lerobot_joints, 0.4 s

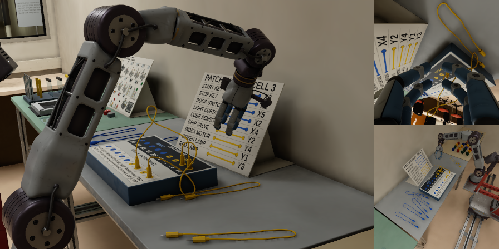R joints -4 24 83 30 79 137, 875 164 178, -9 49 -87, -79 -57 -24, 18, tips 19 -17 147, 18 17 147, -18 17 146, -18 -16 147. Torso joints 195. Base. Camera 203 -1000 510, 42 88 -23, 90 -44 -6
{"j1.pos": -4.1, "j2.pos": 23.9, "j3.pos": 82.9, "j4.pos": 30.2, "j5.pos": 78.8, "j6.pos": 137.2, "grip.pos": 14, "thumb_x.pos": 18.5, "thumb_y.pos": -16.7, "thumb_z.pos": 146.6, "index_x.pos": 18.4, "index_y.pos": 17.2, "index_z.pos": 146.9, "middle_x.pos": -18.4, "middle_y.pos": 16.8, "middle_z.pos": 146.2, "ring_x.pos": -18.4, "ring_y.pos": -16.4, "ring_z.pos": 146.6, "t1.pos": 194.9, "forward.pos": 0.0, "left.pos": 0.0, "turn_left.pos": 0.0}

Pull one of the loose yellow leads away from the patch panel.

{"j1.pos": 1.4, "j2.pos": 33.1, "j3.pos": 74.4, "j4.pos": 36.9, "j5.pos": 83.4, "j6.pos": 147.0, "grip.pos": 14, "thumb_x.pos": 18.5, "thumb_y.pos": -17.1, "thumb_z.pos": 147.0, "index_x.pos": 18.4, "index_y.pos": 17.0, "index_z.pos": 146.9, "middle_x.pos": -18.4, "middle_y.pos": 16.9, "middle_z.pos": 146.1, "ring_x.pos": -18.4, "ring_y.pos": -16.7, "ring_z.pos": 146.2, "t1.pos": 194.9, "forward.pos": 0.0, "left.pos": 0.0, "turn_left.pos": 0.0}
